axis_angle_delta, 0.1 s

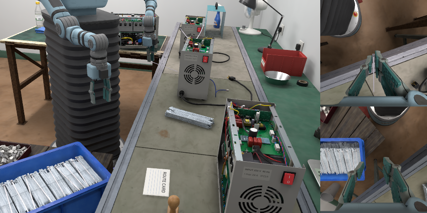R 509 -160 363, 0 0 -100, 0 100 0, 50. L 103 387 335, -8 14 -99, -46 87 16, 7. Camera 1561 -694 908, -70 57 -44, 61 79 5

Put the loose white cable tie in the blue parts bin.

right position: 0.0 0.0 0.0; rotation: 0.25 -0.91 0.34 0.1
left position: 1.9 -5.6 0.9; rotation: -0.99 -0.09 -0.12 8.6; gripper: 0.0
